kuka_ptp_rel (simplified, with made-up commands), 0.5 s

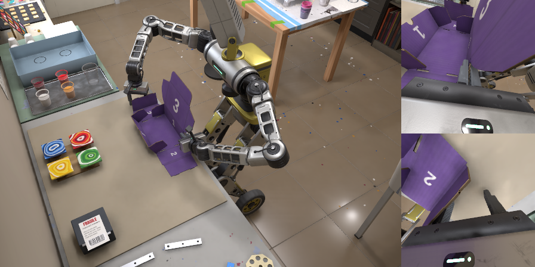R joints 99 53 -109 107 -87 75 -3, 434 -231 23, 2 4 -100, 82 -57 0, 70. L joints 72 71 -97 120 -32 36 -91, 344 105 56, 1 -92 -39, -100 1 -3, 3. Torso joints 315. Base. Camera 783 1088 1196, -33 -61 -72, -88 47 0

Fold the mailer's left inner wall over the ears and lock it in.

R: PTP_REL {A1 1.18, A2 -2.44, A3 0.64, A4 0.26, A5 0.23, A6 2.75, A7 3.17}
R: GRIP(69.9)
L: PTP_REL {A1 -0.03, A2 0.05, A3 0.02, A4 0.02, A5 0.04, A6 0.02, A7 -0.07}
L: GRIP(0.0)
